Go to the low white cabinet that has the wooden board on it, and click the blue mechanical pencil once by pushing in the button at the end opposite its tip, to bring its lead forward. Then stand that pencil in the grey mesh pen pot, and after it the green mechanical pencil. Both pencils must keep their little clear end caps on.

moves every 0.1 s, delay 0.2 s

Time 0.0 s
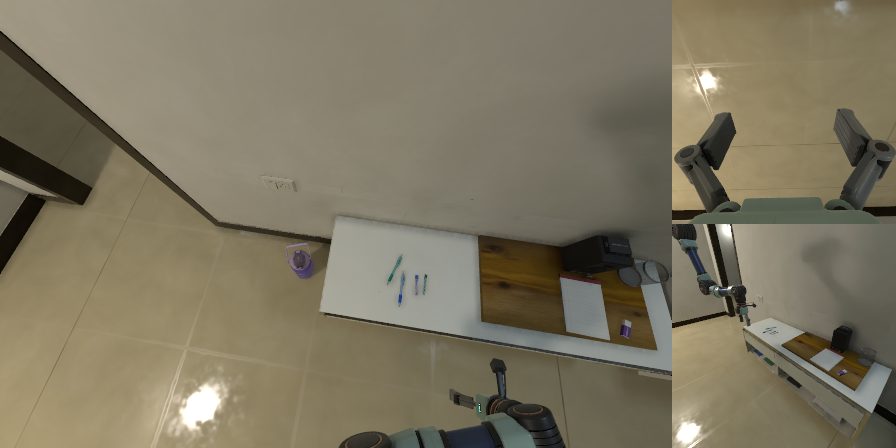C569 R589698205500600500599500485096e514639190

hold
R500502500
R500506500e500506500
R500512500e500514500
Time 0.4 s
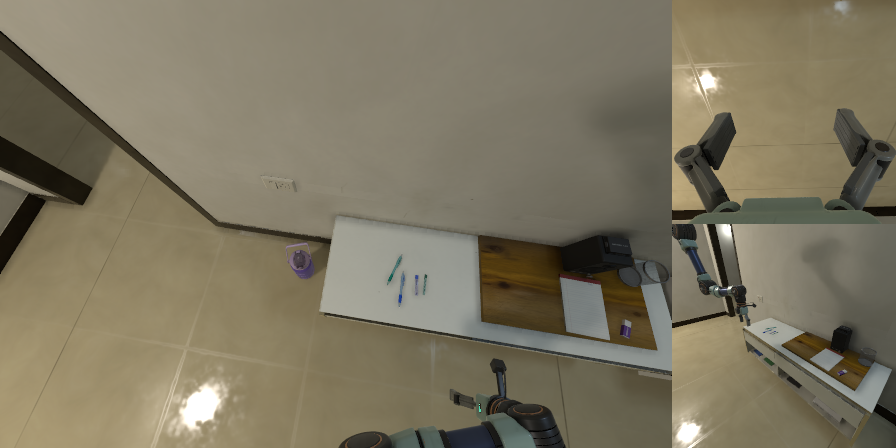C569 R589699205500600500599500485096e514639190

R500519500e500520500
R500524500e500521500
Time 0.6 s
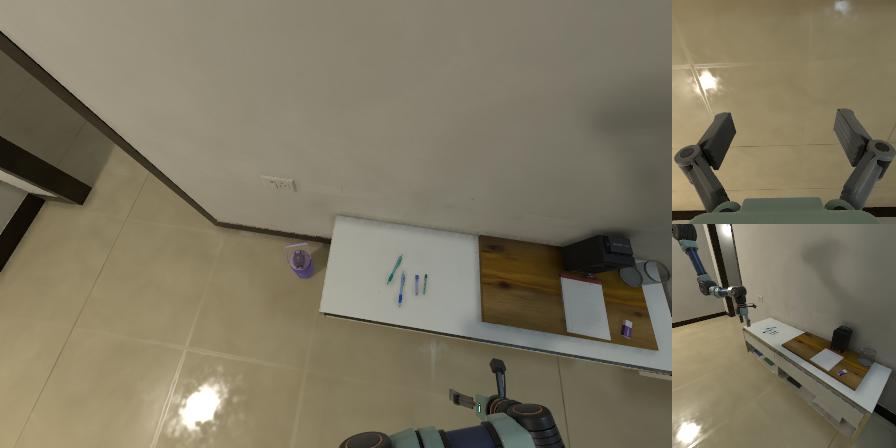C569 R589699205500600500599500485096e514639190

R500526500e500521500
R500524500e500521500
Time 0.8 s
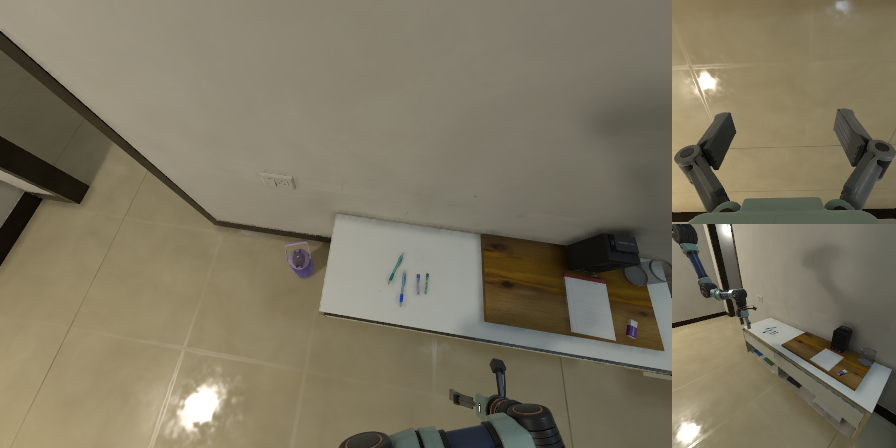C569 R589699205500600500599500485096e514639190

R500522500e500521500
R500521500e500521500
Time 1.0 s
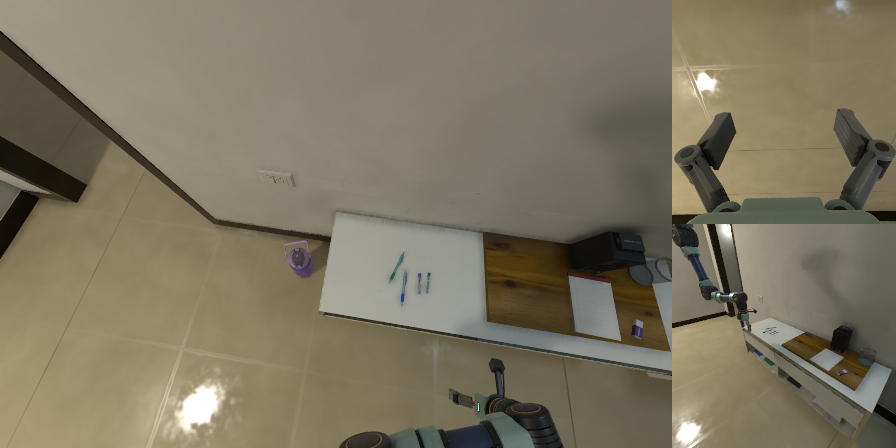C569 R589700205500600500599500485096e514639190

R500521500e500521500
R499519500e499521500
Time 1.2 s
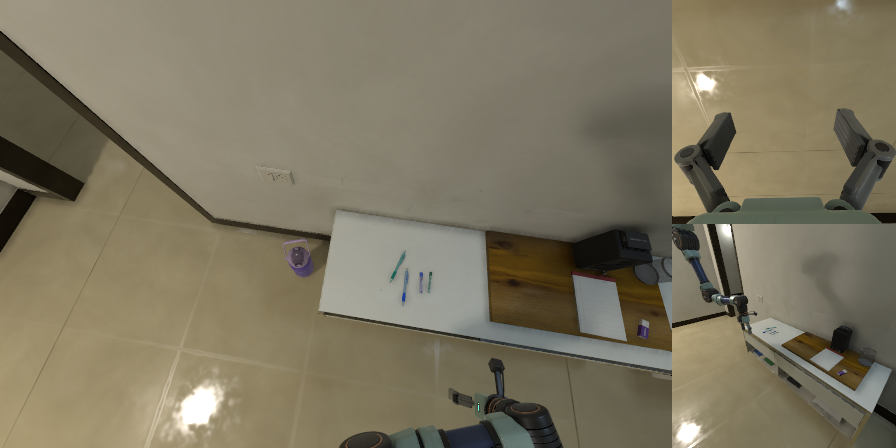C569 R589700205500600500599500485096e514639190

R500520500e500521500
R500520500e500521500
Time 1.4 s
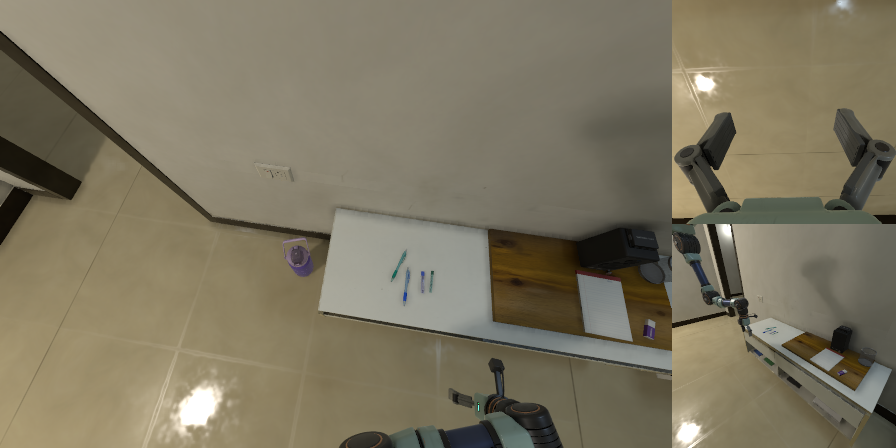C569 R589700205500600500599500485096e514639190

R500521500e500521500
R500521500e500521500
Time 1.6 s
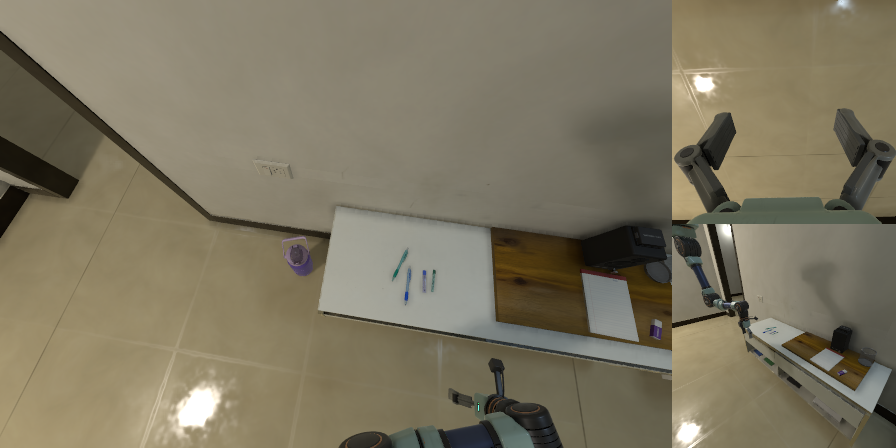C569 R589700205500600500599500485096e514639190

R500520500e500520500
R500519500e500520500
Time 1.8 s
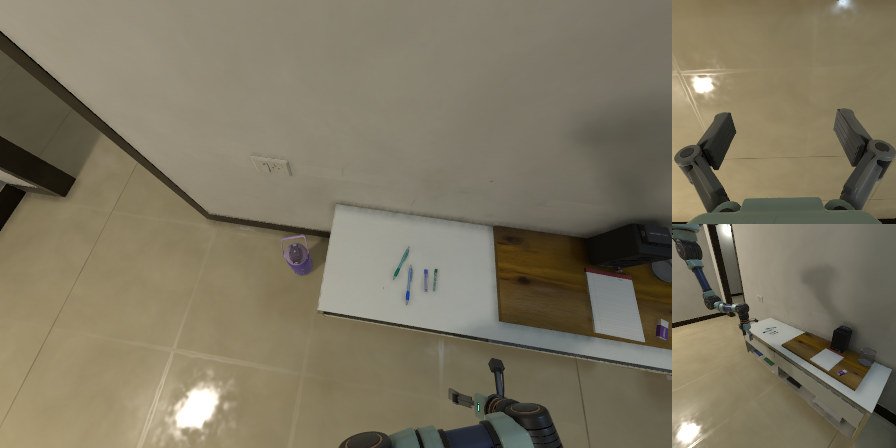C569 R589700205500600500599500485096e514639190

R500517500e500520500
R500513500e500520500
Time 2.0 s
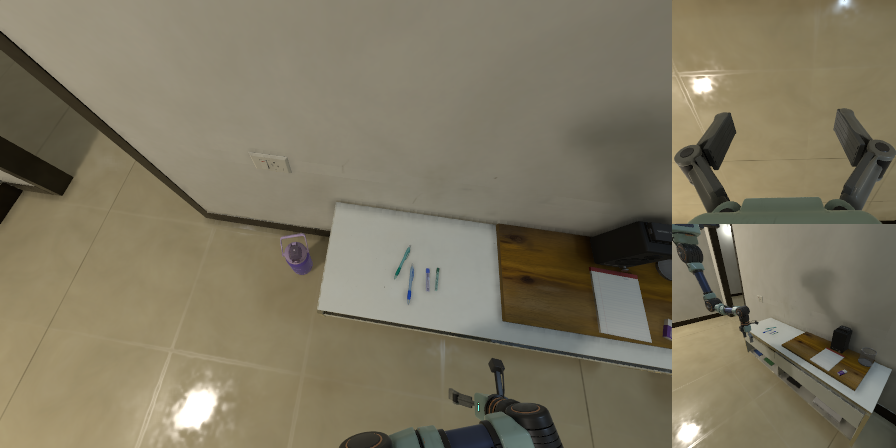C569 R589700205500600500599500485096e514639190

R500507500e500512500
hold
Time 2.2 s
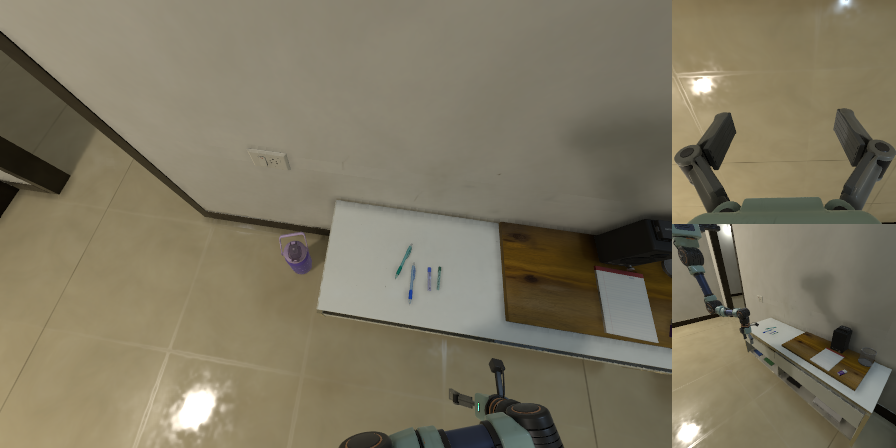C569 R589699204500600500599500485096e514639190

hold
R496501509502509500460
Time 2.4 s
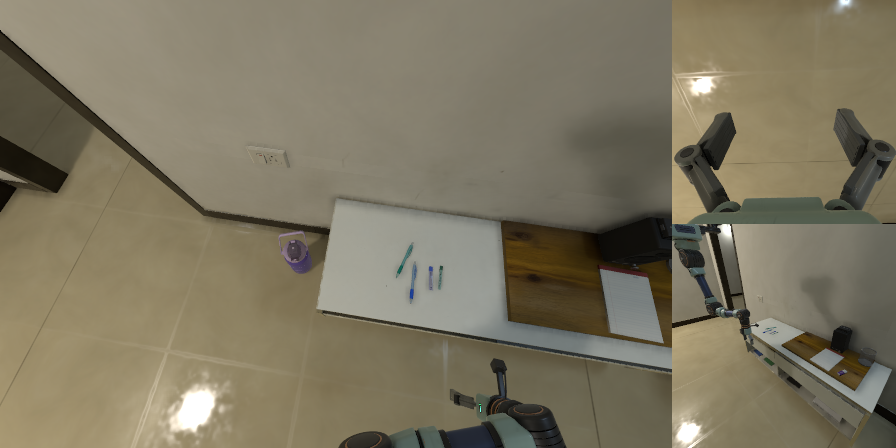C569 R589698205500600500599500485096e514639190

R491500519504519500460
R487500528506531500460
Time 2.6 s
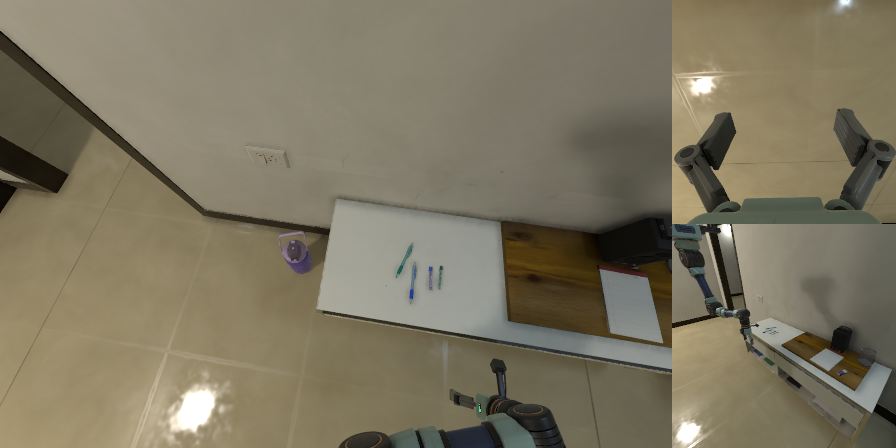C569 R589698206500600501598500479095e514639190

R485500533509540500460
R485501534510544502460
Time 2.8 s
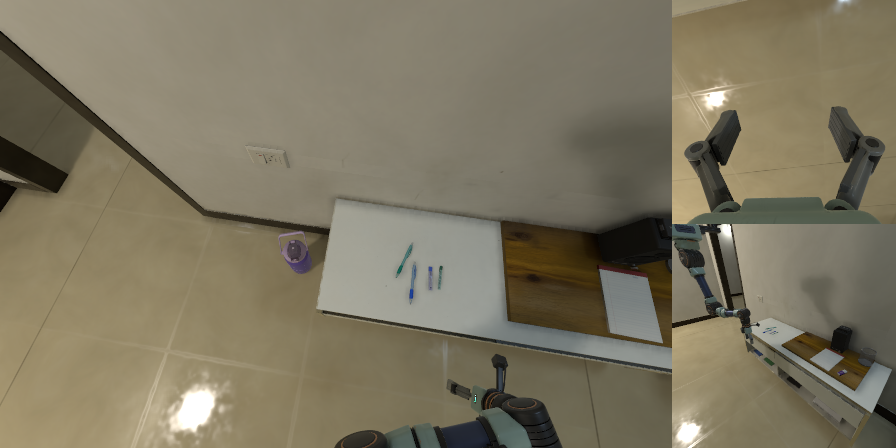C569 R586698212501600505591501459076e511640190

R485501532511545504471
R486500532512546505500
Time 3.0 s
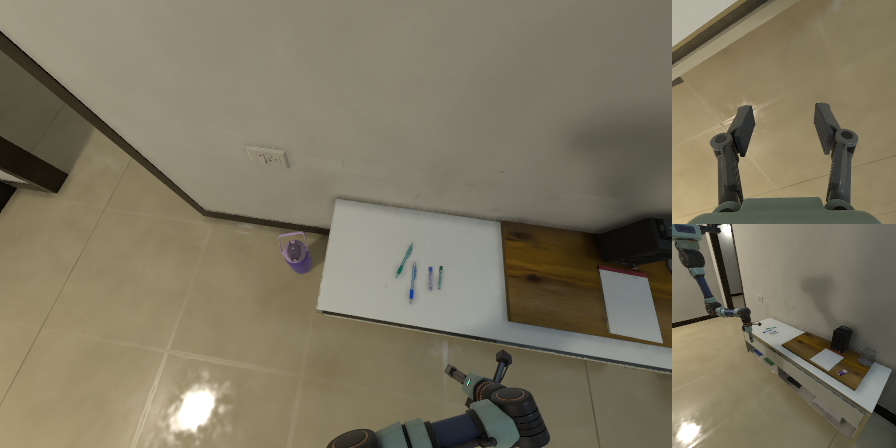C569 R583698219503599512573506432047e508641190

R486500530512545507500
R487500529512545509500
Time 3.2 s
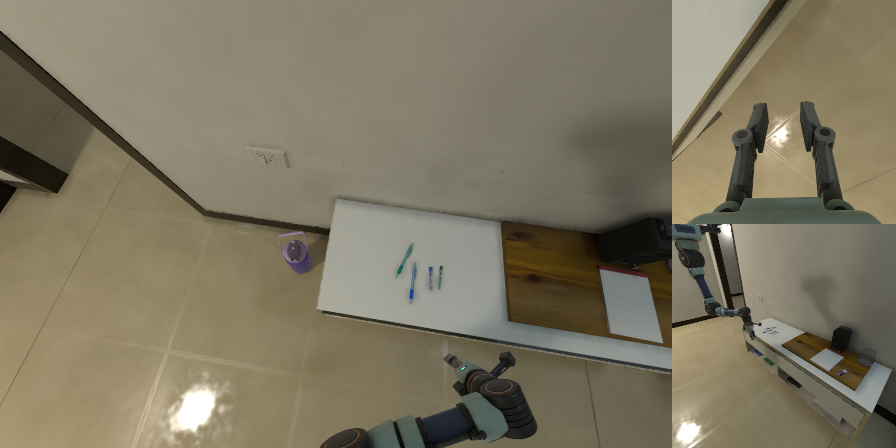C569 R579698226504598518546515412033e505641190

R488500529513544510500
R488500529513544512500
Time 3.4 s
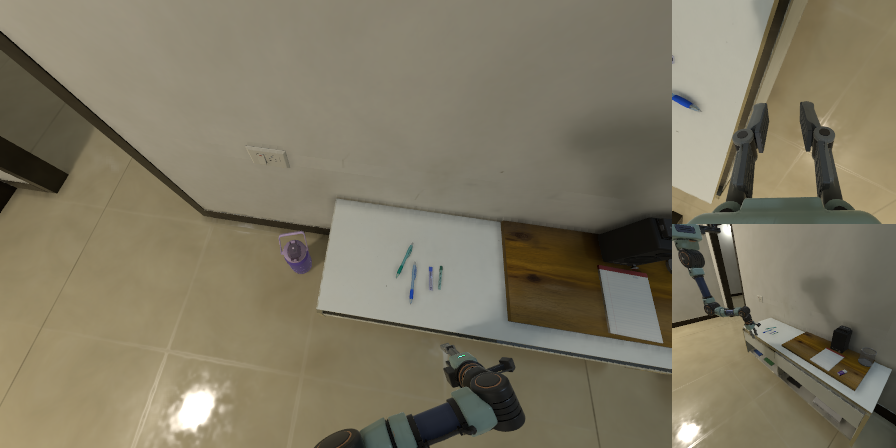C569 R577698232505597525513524404033e502641190

R487500528513544513500
R487500529514543514500
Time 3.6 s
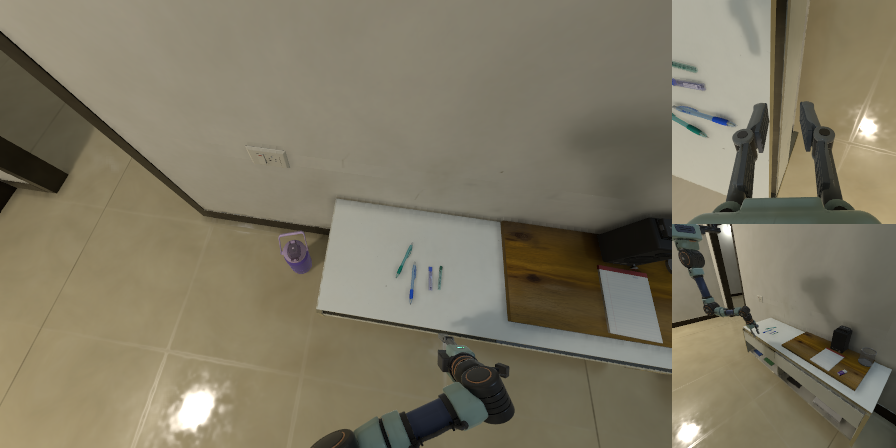C569 R574698239507595532479533408033e500642189

R486500529515543516500
R486500529515542518500
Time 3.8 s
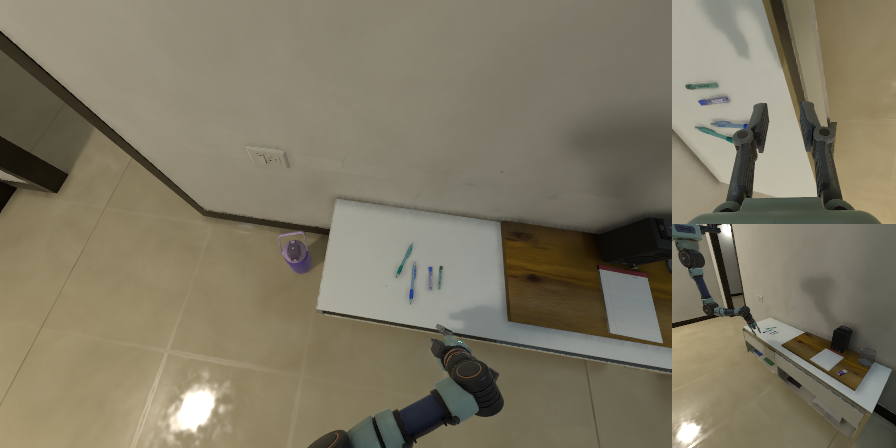C569 R571698245509592538447537424033e498642188

R487499531514540519500
R486499533515540520500
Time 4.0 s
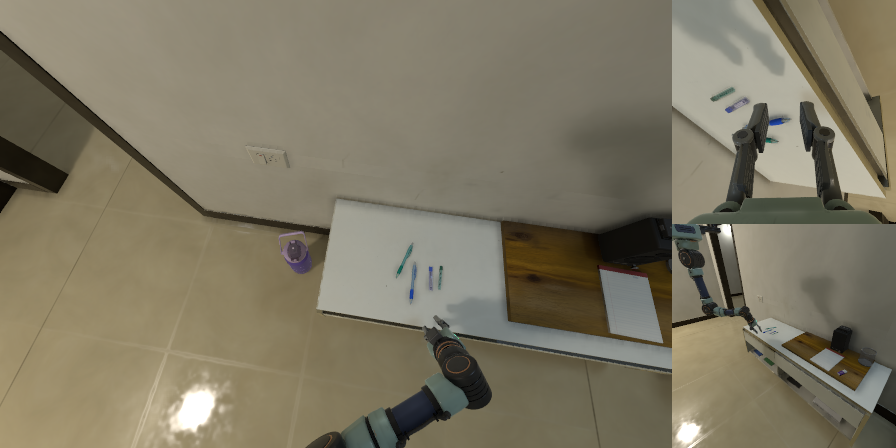C569 R568698251510589545422535448033e496642188

R484500535515539521500
R484500533514535521500
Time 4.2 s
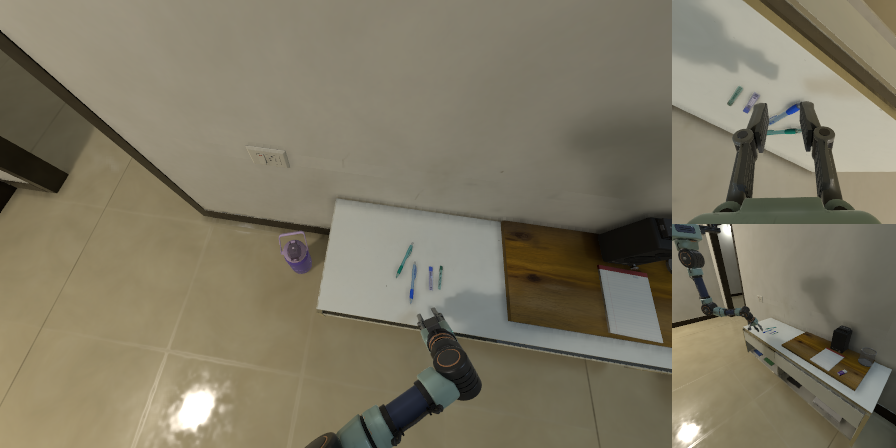C569 R565698258511585551406526477033e494642187

R486499530512528518500
R490499524508517511500
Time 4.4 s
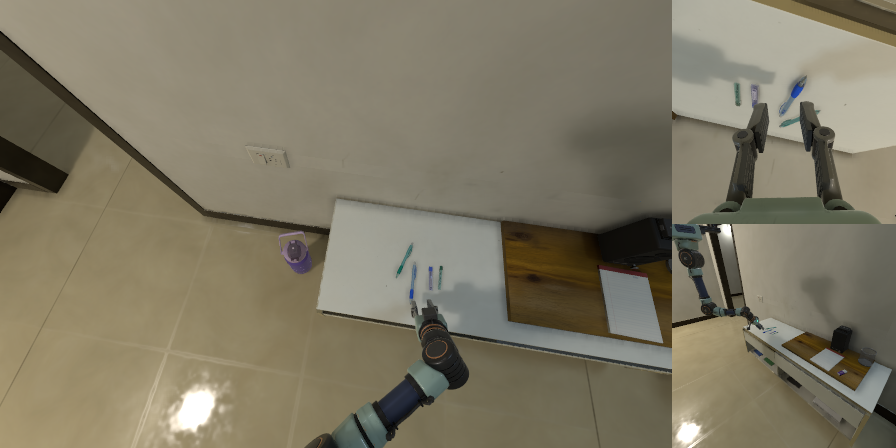C569 R561698265512582556401511505033e494642187

R493500516504508505500
R497500508
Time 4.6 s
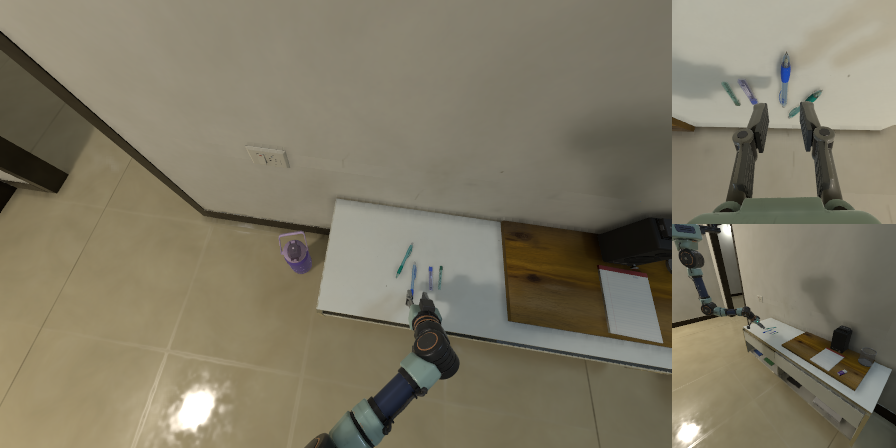C569 R559698271513580559402501520033e494642187

R499500503501500500500
R500500500
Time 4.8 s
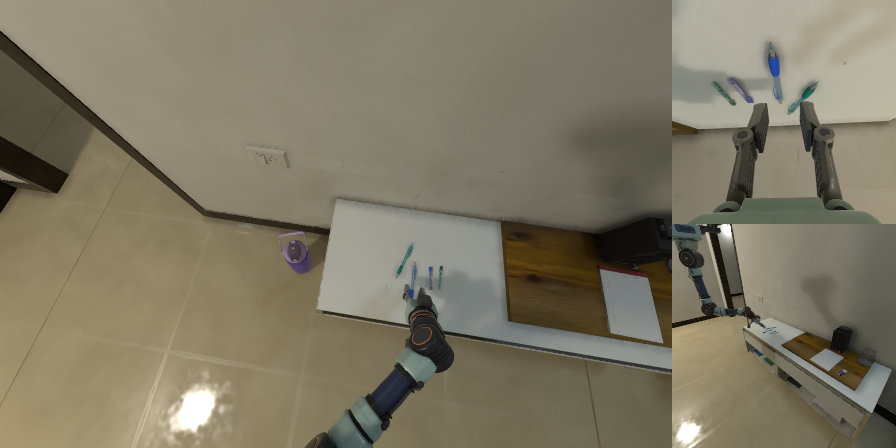C569 R558698273513579559402500522033e494642187

hold
R501501499500500500492
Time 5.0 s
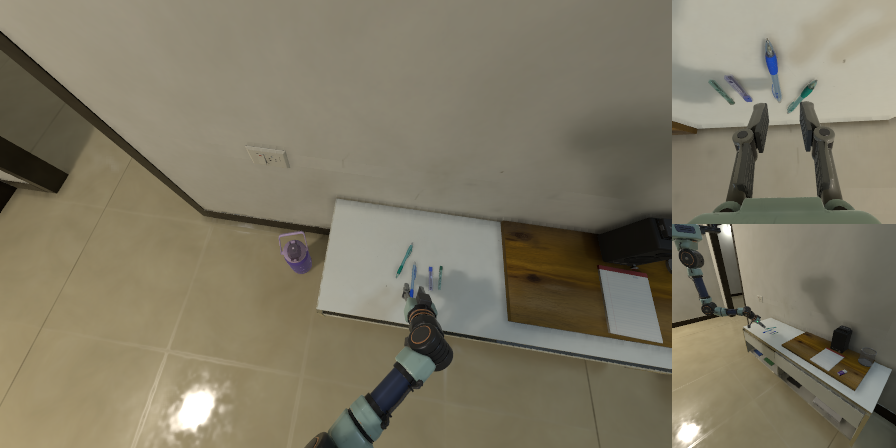C569 R558698273513579560402500522033e494642187

R503505496
R505511493
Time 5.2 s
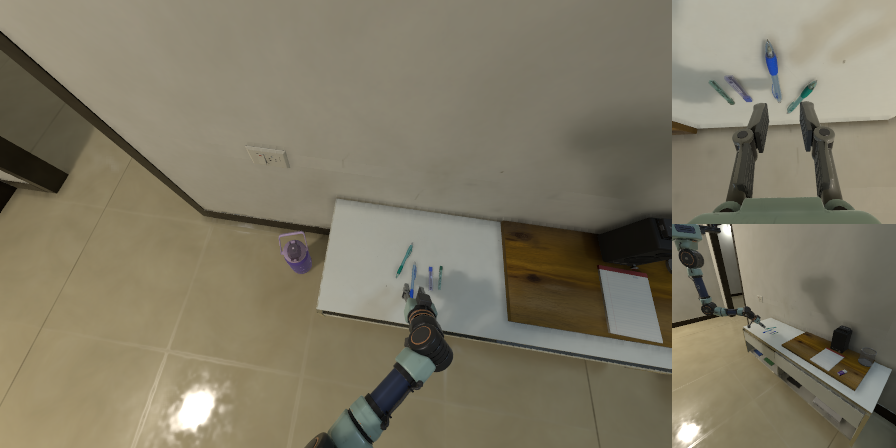C569 R558698273513579560402500522032e494642187

R504518492500499500500
R504522493
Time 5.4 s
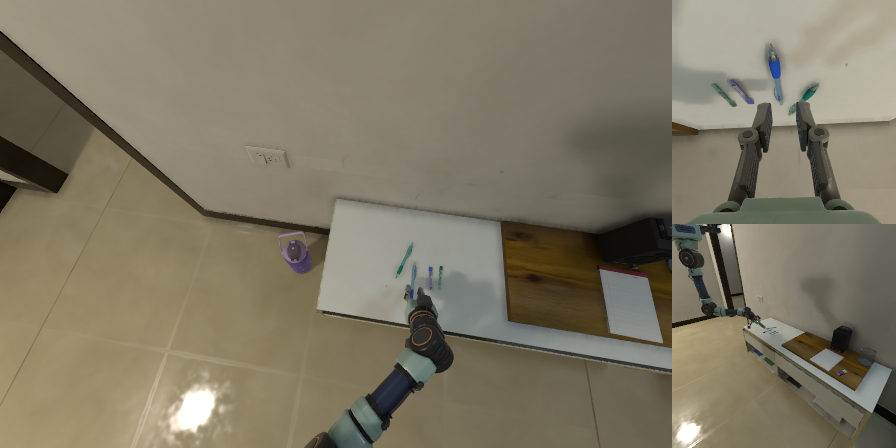C569 R559700271513579560402500522025e494642187

R503521496500499499500
R501517498
